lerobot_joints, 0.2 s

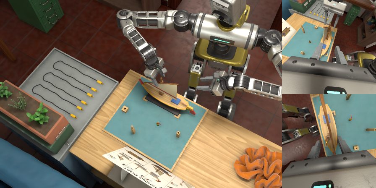R joints 75 81 -65 130 -77 86 -28, 325 -255 240, 5 26 -96, 98 -21 -1, 55. L joints 83 41 -71 123 -73 52 -16, 336 -35 332, -6 -81 -58, -100 7 0, 40. Torso joints 427. Base. Camera 1104 57 1681, -41 -23 -88, -35 93 -8
{"right_j1.pos": 74.7, "right_j2.pos": 80.5, "right_j3.pos": -64.6, "right_j4.pos": 130.4, "right_j5.pos": -77.4, "right_j6.pos": 86.1, "right_j7.pos": -27.8, "right_grip.pos": 50, "left_j1.pos": 82.7, "left_j2.pos": 41.5, "left_j3.pos": -70.9, "left_j4.pos": 122.9, "left_j5.pos": -73.1, "left_j6.pos": 51.8, "left_j7.pos": -16.4, "left_grip.pos": 36, "t1.pos": 427.4, "forward.pos": 0.0, "left.pos": 0.0, "turn_left.pos": 0.0}

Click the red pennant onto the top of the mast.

{"right_j1.pos": 77.2, "right_j2.pos": 84.4, "right_j3.pos": -60.8, "right_j4.pos": 126.5, "right_j5.pos": -69.9, "right_j6.pos": 88.4, "right_j7.pos": -33.7, "right_grip.pos": 50, "left_j1.pos": 82.7, "left_j2.pos": 41.4, "left_j3.pos": -70.9, "left_j4.pos": 122.9, "left_j5.pos": -73.2, "left_j6.pos": 51.8, "left_j7.pos": -16.3, "left_grip.pos": 36, "t1.pos": 427.3, "forward.pos": -0.2, "left.pos": 0.0, "turn_left.pos": 0.0}
